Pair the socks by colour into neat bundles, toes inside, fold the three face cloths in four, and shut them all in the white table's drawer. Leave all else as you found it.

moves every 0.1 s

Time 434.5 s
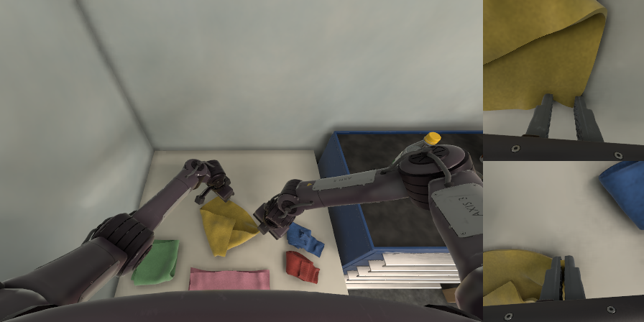C555 R520705320486598514569520431003e583583299 L482710353509599509428500570025e444612279 E500554

L497499501
hold
hold
hold
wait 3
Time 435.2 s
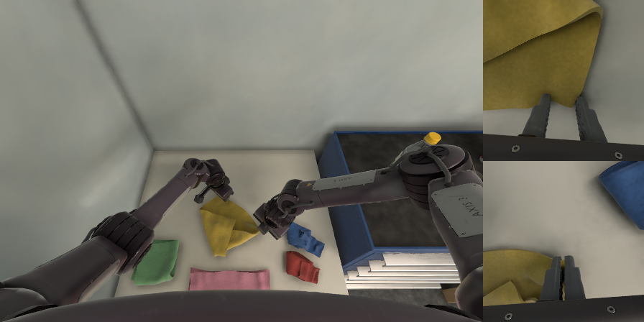C555 R520705320486598514569520431003e583583299 L481710354508599509428500570030e444612280 E500554

L500495500
L500491501
L500490499
L500491497500499500504
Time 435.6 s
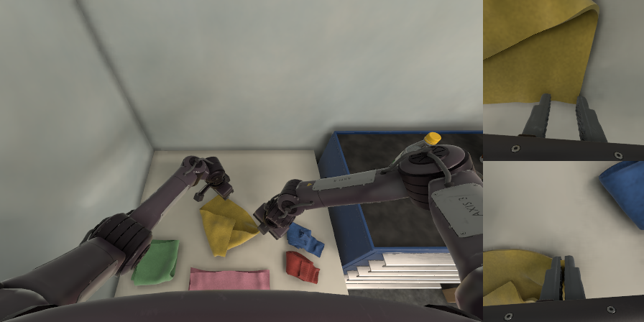C555 R520705320486598514569520431003e583583299 L481707354508599509428500569030e443612279 E500554

L502492493
L503493491
L502496494
hold
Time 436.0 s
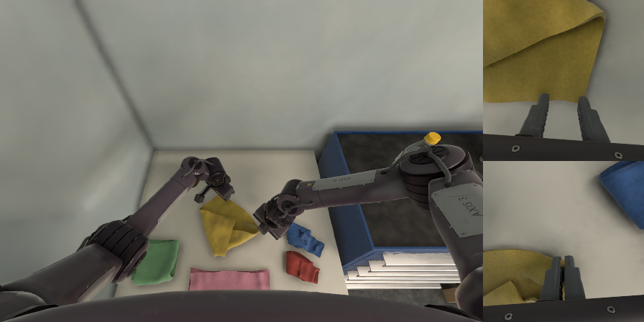C555 R520705320486598514569520431003e583583299 L482705352508599509428500569034e441614276 E500554

L500499499
hold
hold
hold
L500504499
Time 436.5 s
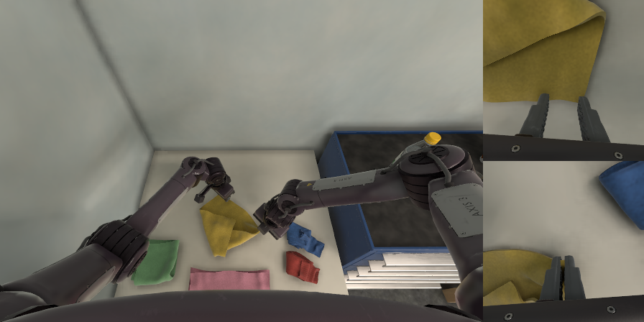C555 R520705320486598514569520431003e583583299 L482705352508599509428500569034e441614276 E500554

L500510499
L500511500
L500510499
L500505499
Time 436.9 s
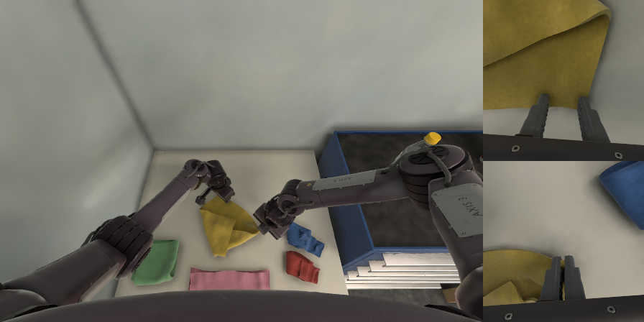C555 R520705320486598514569520431003e583583299 L483710352508599509428500569034e444613278 E500554

hold
hold
hold
L499501499
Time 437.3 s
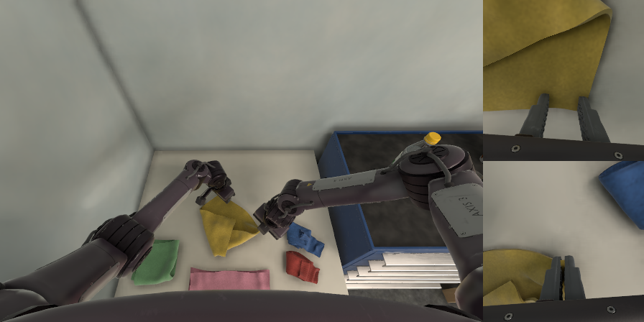C555 R520705320486598514569520431003e583583299 L483711352508599509428500569034e444613279 E500554

hold
L500501498
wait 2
L500502498500500500494
hold
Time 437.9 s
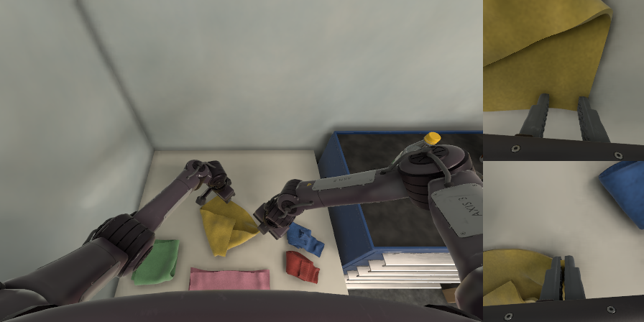C555 R520705320486598514569520431003e583583299 L483711353508599509428500569034e444612279 E500554

L501502497500500499490
L502502496
L502502495500500500493
L502502495
